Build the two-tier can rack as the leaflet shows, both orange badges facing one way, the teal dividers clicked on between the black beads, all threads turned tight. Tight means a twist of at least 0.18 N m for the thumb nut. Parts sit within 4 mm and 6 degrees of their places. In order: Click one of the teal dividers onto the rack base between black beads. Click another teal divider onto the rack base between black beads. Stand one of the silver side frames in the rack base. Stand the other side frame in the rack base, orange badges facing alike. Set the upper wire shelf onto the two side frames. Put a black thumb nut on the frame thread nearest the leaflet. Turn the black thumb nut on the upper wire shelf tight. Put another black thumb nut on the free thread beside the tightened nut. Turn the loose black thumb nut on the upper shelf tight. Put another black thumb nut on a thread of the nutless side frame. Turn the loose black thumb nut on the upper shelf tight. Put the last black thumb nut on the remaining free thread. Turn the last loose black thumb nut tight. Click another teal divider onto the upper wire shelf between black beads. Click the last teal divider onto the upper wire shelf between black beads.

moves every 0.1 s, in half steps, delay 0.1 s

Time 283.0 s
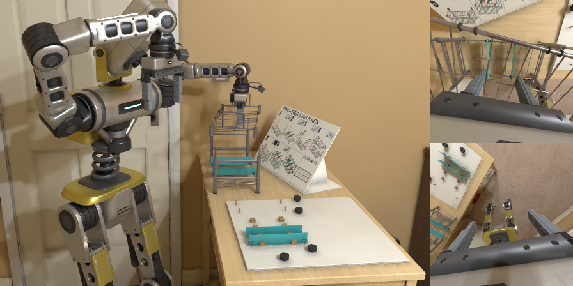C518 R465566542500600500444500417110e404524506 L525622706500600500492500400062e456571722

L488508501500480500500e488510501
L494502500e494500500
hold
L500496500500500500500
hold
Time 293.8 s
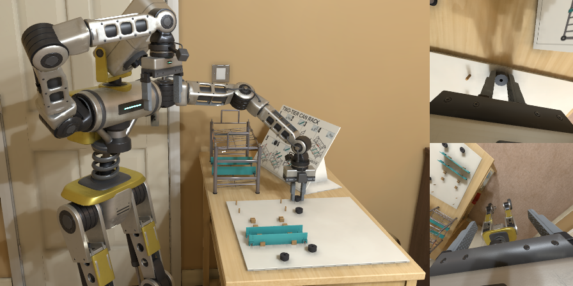C518 R465566542500600500444500417110e404524506 L579679640500600500599500511025e525585667

L500496500500500500490
L499478504500498500490
L495456514500494500500e489480538
L487434538500484500500e475478572
L478422569500472500500
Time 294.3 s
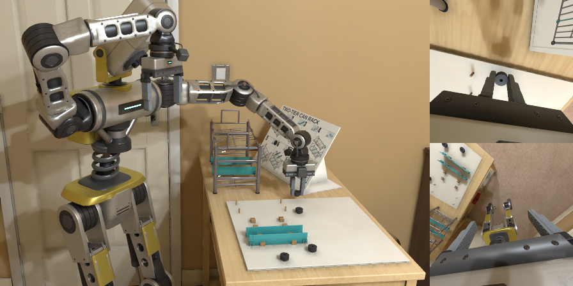C518 R465566542500600500444500417110e404524506 L578672642500600500599500515025e524582671

L469426592500464500500
L464438604500460500500
L462446611500458502500
L460446613500456502500
L462444611500454502500
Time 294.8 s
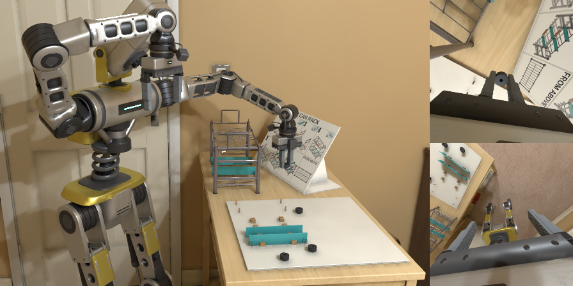C518 R465566542500600500444500417110e404524506 L569654669501600500587500549025e509577697

L462444611500454502500
L462444613500456500500
L462444613500458500500
L462444613500456502500
L462444613502454501500
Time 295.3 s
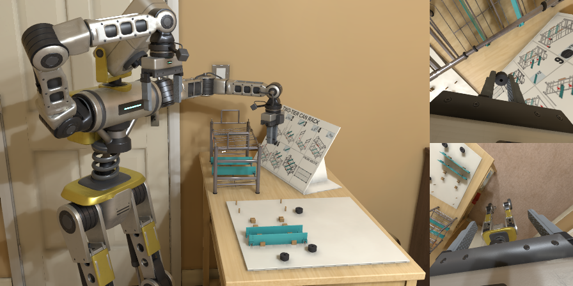C518 R465566542500600500444500417110e404524506 L558638700501600499559500581025e488584713

L463448614502454501500e462520514
L463454616500454500500
L462464619500454500500
L460472621502454501500
L465478614502456501500
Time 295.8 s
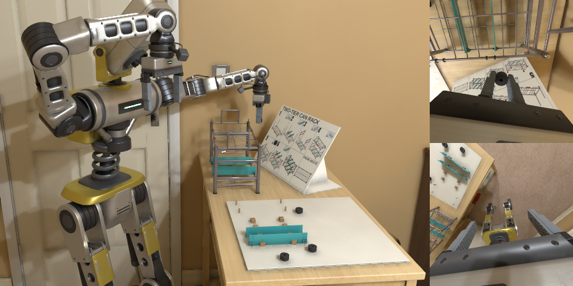C518 R465566542500600500444500417110e404524506 L547626732501600499518500598025e478588717

L469486600502460500500
L478492576502470500500e510496498
L486496551502482500500
L496498524502492501500
L500498508
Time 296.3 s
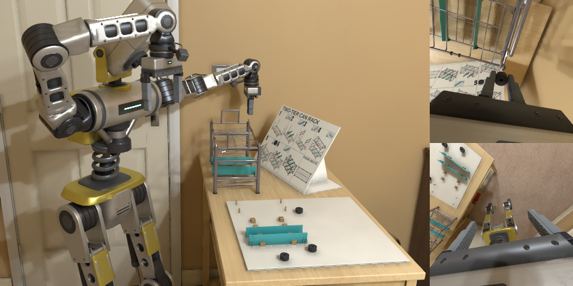C518 R465566542500600500444500417110e404524506 L540623753500600500490500599025e479586717

L502500501500500500500
L502500500
hold
hold
hold
L495512497
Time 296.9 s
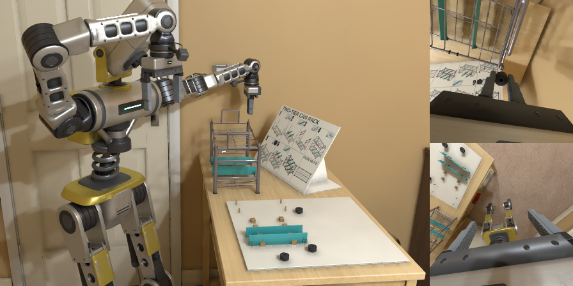C518 R465566542500600500444500417110e404524506 L540623753500600500489500599025e480586717

L491522496
L493522498
L496516499
L500510500
L502508500
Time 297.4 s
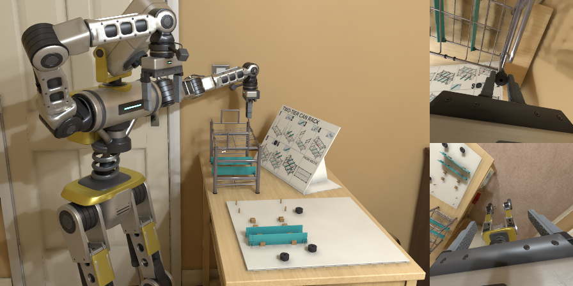C518 R465566542500600500444500417110e404524506 L538628752500600500489500599025e477587718

L502506500
L500506500
L500510500
L498516500
L498520500
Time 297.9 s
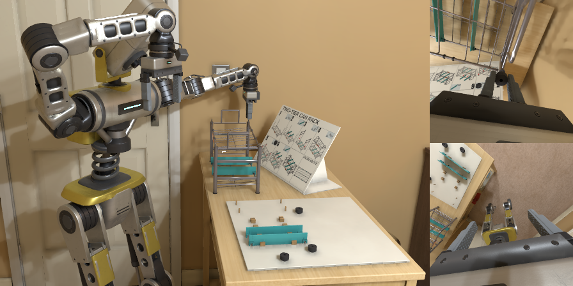C518 R465566542500600500444500417110e404524506 L539628752500600501489499599025e477587718

L499522502
L497522503
L497520503
hold
hold
hold
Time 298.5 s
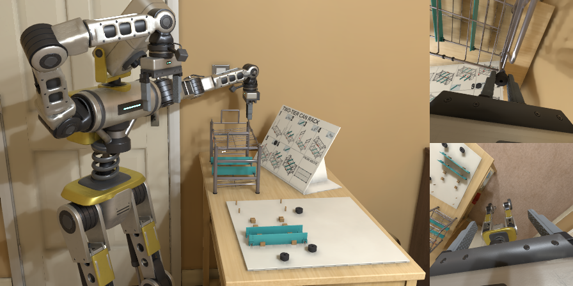C518 R465566542500600500444500417110e404524506 L539629752501600501490499599024e476588718

L497516503
L497514503
L499510502
L498510500
L496508501
L494508501
hold
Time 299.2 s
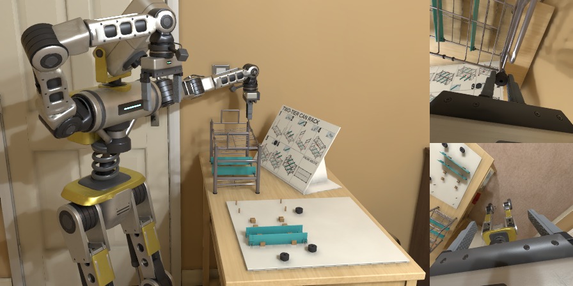C518 R465566542500600500444500417110e404524506 L539629752501600501490500599024e476588718

L497506503
L497508505
hold
hold
L501508504
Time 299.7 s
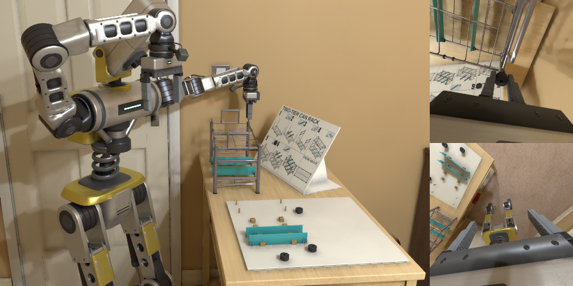C518 R465566542500600500444500417110e404524506 L539629752501600500490500599024e477587718

hold
L500508502
L502508500
hold
L501508498
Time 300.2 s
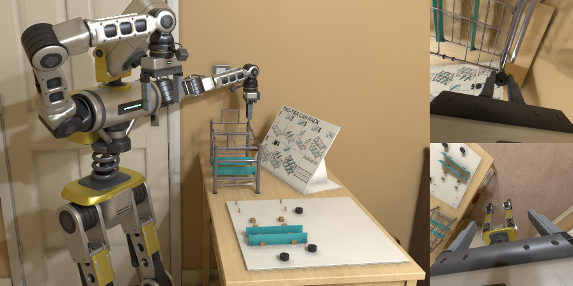C518 R465566542500600500444500417110e404524506 L539629752500600500489500599024e477587718

L501506496
hold
L499506494
hold
L497506495
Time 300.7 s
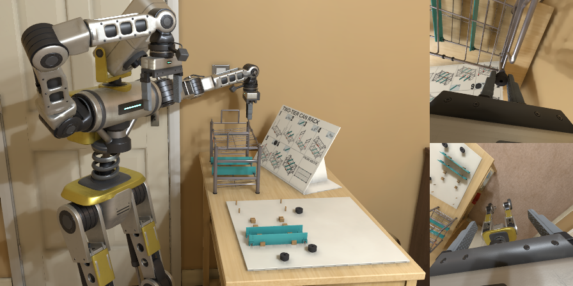C518 R465566542500600500444500417110e404524506 L539629752500600501489499599024e476588718

hold
L495506495
L493506496
L493506498
L496506501
L497506503
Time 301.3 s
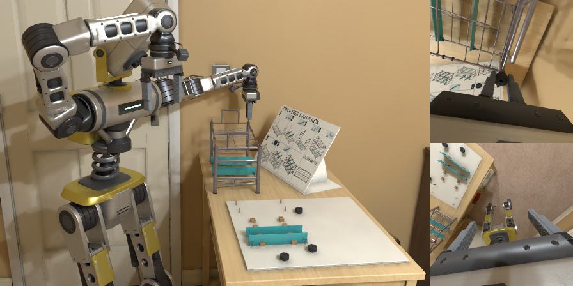C518 R465566542500600500444500417110e404524506 L539629752501600501490499599024e475588718

L499506504
hold
L500502498
L500504498
L500504500498500499500
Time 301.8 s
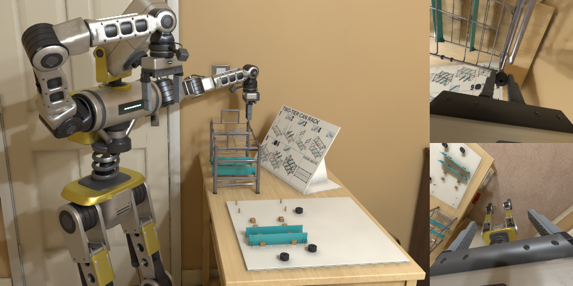C518 R465566542500600500444500417110e404524506 L538630752500600500489500599024e476587718

L500506500
L500506498498500500500
L500506498
L500506498498500500500
L500506498
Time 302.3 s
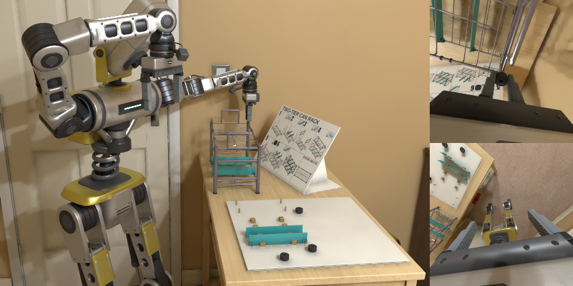C518 R465566542500600500444500417110e404524506 L538631752500600499489501599024e476588718

L500508500496500501500
L500510500
L500508500498500500500
hold
L500506500498500499500
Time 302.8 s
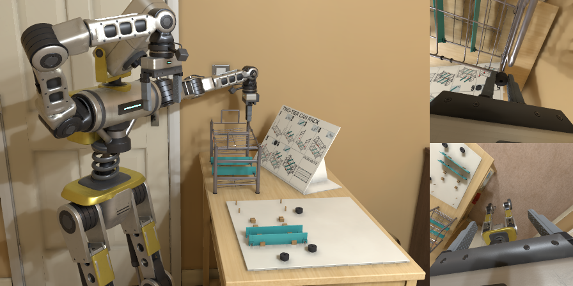C518 R465566542500600500444500417110e404524506 L538631752501600497489503599024e477588718

hold
L500502500500500500500
hold
hold
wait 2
L500502500500508500500
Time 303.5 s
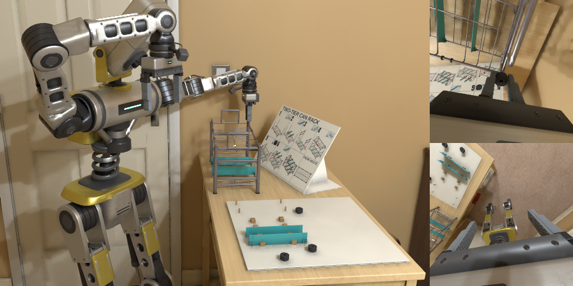C518 R465566542500600500444500417110e404524506 L538631752501600497489503599024e476588718

L500502500500550500500
L500502500500594500500
L500502500500614500500e510494500
L500502500500618500500
L500502500500618500500
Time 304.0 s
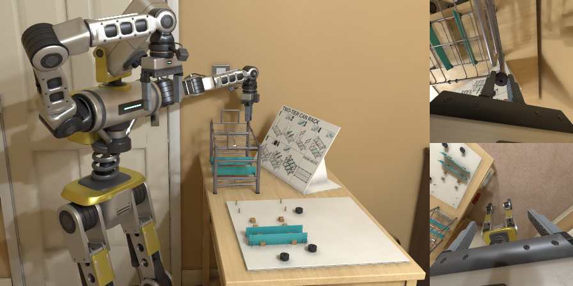C518 R465566542500600500444500417110e404524506 L538631752500600497546503589024e477586718

L498502500500620502500e504494499
L498502500500620502500
L498504500500618500500
L499504502500618500500e494500501
L499504502500618500500
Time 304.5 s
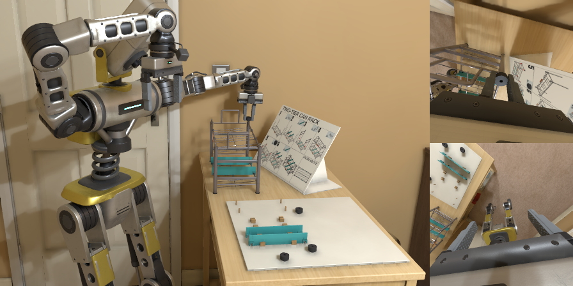C518 R465566542500600500444500417110e404524506 L538631752497600499600503498024e477584718

L499504502500618502500
L499504502500618502500e492500502
L499504502500618500500
L499504502500618500500
L499504502500618500500e488502503
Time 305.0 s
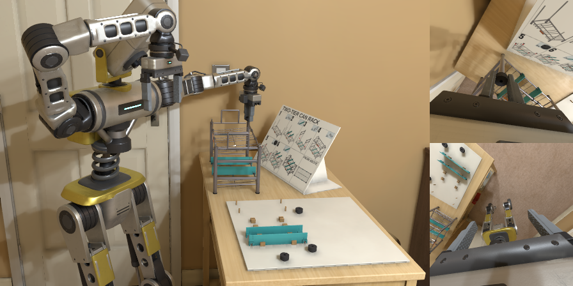C518 R465566542500600500444500417110e404524506 L538631752498600503543503410024e476584719

L499504502500618500500
L499504502500618500500
L499506502502618500500e491498504
L499506502502618500500
L501506504500618502500e498500499
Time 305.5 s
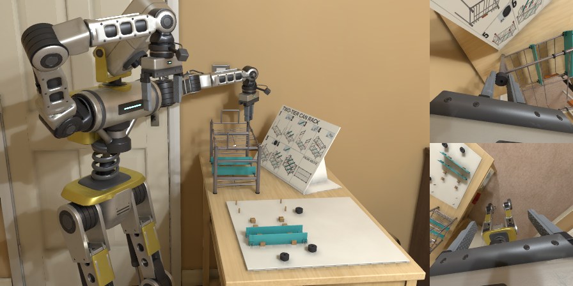C518 R465566542500600500444500417110e404524506 L539631752502600503438504422024e473583720

L501506504500620502500
L500506502500618500500e500498500
L500506502500618500500
L500506502500610500500e501502498
L500506502500570500500
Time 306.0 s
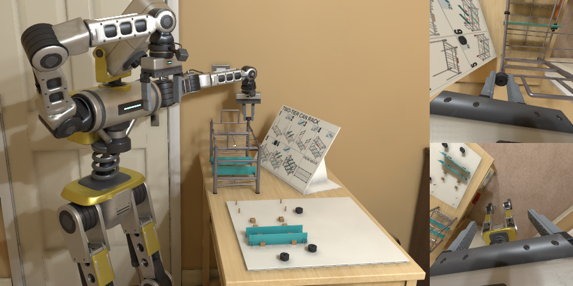C518 R465566542500600500444500417110e404524506 L538631752504600500402504521024e473582720

hold
hold
hold
L500502502500500500500
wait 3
L500500500500500500500
hold
hold
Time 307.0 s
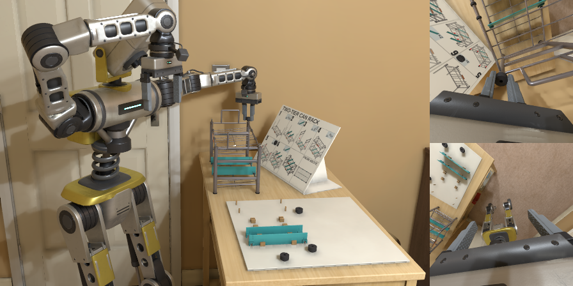C518 R465566542500600500444500417110e404524506 L538631752503600498413504550024e473583720

hold
L500502502500498500512
L502504501502488500500
L502504501502448500500
L500502500500408500500
L498500500500388500500e498508500
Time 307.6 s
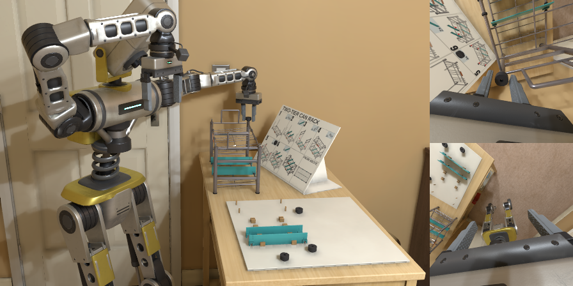C518 R465566542500600500444500417110e404524506 L539632753504600500406503534036e473582720

L500500502500384500500
L500502502500384500500
L498500500500386500500e502504500
L498500500500386500500
L500500500500386500500
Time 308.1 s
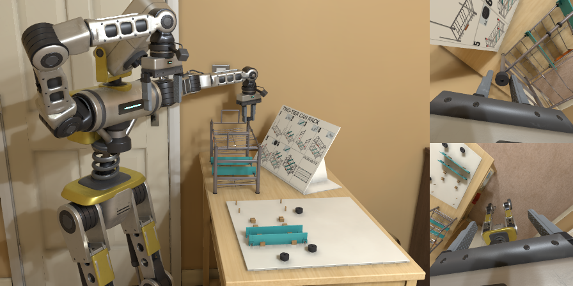C518 R465566542500600500444500417110e404524506 L538632753502600503425503434036e473583720

L500500500500386500500e505502497
L500500500500384500500
L500500500500384500500
L500500498502384500500e508504498
L498500499502384500500
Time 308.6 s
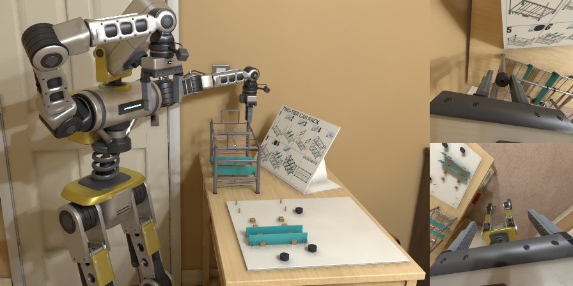C518 R465566542500600500444500417110e404524506 L538632753498600503523503403036e475583719

L500500500500386500500
L500500500500386500500e509506496
L500500498500384500500
L500500498500384500500
L500500500500386500500
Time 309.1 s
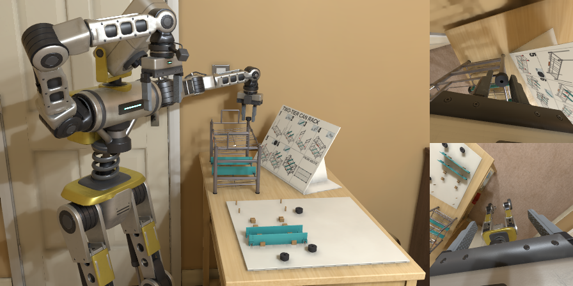C518 R465566542500600500444500417110e404524506 L538632753496600500597503476036e477585718

L500500500500386500500e504506499
L500500498500386500500
L500500498500384500500e498510500
L500500500500384500500
L502500500500384500500
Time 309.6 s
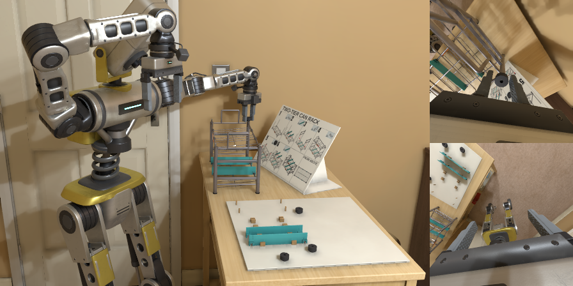C518 R465566542500600500444500417110e404524506 L538632752498600497567503574036e477586718

L502500500500392500500e496510501
L502500500500434500500
L500500500500476500500
L500500500
hold
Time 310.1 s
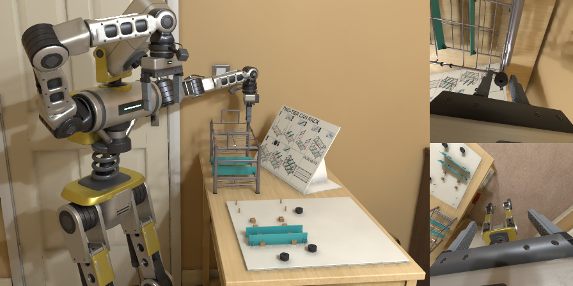C518 R465566542500600500444500417110e404524506 L538632752501600497499503600036e476587718

L500500500500502500464
hold
L500500500500512500500
L500500500500552500500
L500500500500592500500
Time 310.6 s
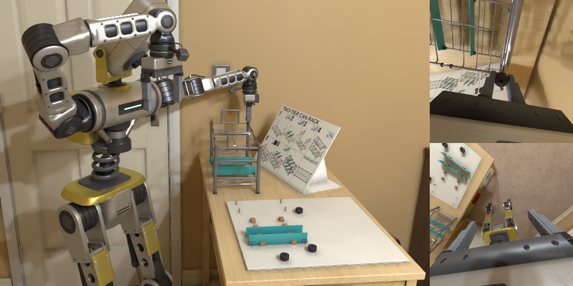C518 R465566542500600500444500417110e404524506 L538632752501600497503503600026e476587718

L498500500500610500500e508494500
L498500500500616500500
L498500500500618500500
L498500500500618500500e504498501
L498500500500618502500
